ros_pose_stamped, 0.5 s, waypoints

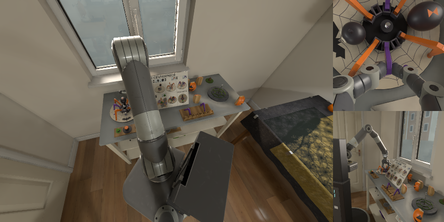R 533 -345 92, 35 4 -94, 46 -88 13, 2, tips 0 -14 175, 30 126 156, 0 11 178, -30 126 156. Base. Head -63 53. Camera -26 90 829, 27 -54 -80, -89 -45 0
pose: {position: {x: 0.5330, y: -0.3448, z: 0.0920}, orientation: {x: 0.953, y: 0.245, z: 0.175, w: 0.026}}
gripper: {position: 0.0017}
thumb: {thumb_x: 0.0000, thumb_y: -0.0136, thumb_z: 0.1755}
index: {index_x: 0.0303, index_y: 0.1261, index_z: 0.1556}
middle: {middle_x: 0.0000, middle_y: 0.0114, middle_z: 0.1785}
ring: {ring_x: -0.0303, ring_y: 0.1259, ring_z: 0.1558}
base: {forward: 0.0000, left: 0.0000, turn_left: 0.000}
head: {pan: -1.102, tilt: 0.924}

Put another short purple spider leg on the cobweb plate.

pose: {position: {x: 0.5329, y: -0.3448, z: 0.0921}, orientation: {x: 0.953, y: 0.245, z: 0.175, w: 0.026}}
gripper: {position: 0.0156}
thumb: {thumb_x: 0.0000, thumb_y: -0.0215, thumb_z: 0.1753}
index: {index_x: 0.0303, index_y: 0.1263, index_z: 0.1554}
middle: {middle_x: 0.0000, middle_y: 0.0186, middle_z: 0.1780}
ring: {ring_x: -0.0303, ring_y: 0.1262, ring_z: 0.1555}
base: {forward: -0.0003, left: 0.0000, turn_left: 0.000}
head: {pan: -1.101, tilt: 0.924}
